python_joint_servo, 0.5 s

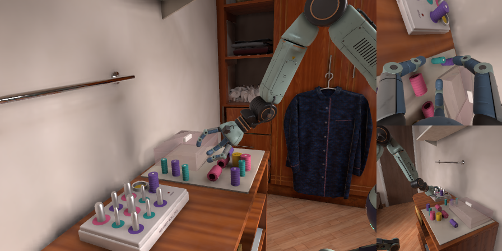R joints 7 21 123 134 35 -97, 554 27 137, 74 31 -59, 61 -69 40, 63, tips 0 -39 146, 34 20 146, -34 20 147. Torso joints 149. Base. Camera 223 850 486, 42 -87 -27, -91 -42 -7
arm.servo_j([0.128, 0.370, 2.155, 2.335, 0.618, -1.694])
arm.gripper.move(0.063)
arm.move_thumb(0.000, -0.039, 0.146)
arm.move_index(0.034, 0.020, 0.146)
arm.move_middle(-0.034, 0.020, 0.147)
torso.move(0.149)
base.move(0.000, 0.000, 0.000)

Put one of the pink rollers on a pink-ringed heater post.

arm.servo_j([0.343, 0.328, 2.355, 2.356, 0.753, -1.789])
arm.gripper.move(0.062)
arm.move_middle(-0.034, 0.020, 0.146)
